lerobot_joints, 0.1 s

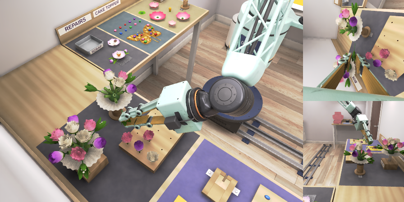R joints -11 55 76 112 -59 -145, 1068 -73 191, 33 -75 -58, -17 55 -82, 19. Torso joints 150. Camera 1332 248 778, -49 -41 -77, -64 77 -1
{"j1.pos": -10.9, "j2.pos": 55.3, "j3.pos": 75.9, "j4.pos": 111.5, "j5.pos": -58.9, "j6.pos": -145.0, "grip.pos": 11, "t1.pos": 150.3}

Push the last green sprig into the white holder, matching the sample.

{"j1.pos": -9.8, "j2.pos": 56.6, "j3.pos": 75.1, "j4.pos": 111.8, "j5.pos": -60.8, "j6.pos": -151.5, "grip.pos": 9, "t1.pos": 150.3}
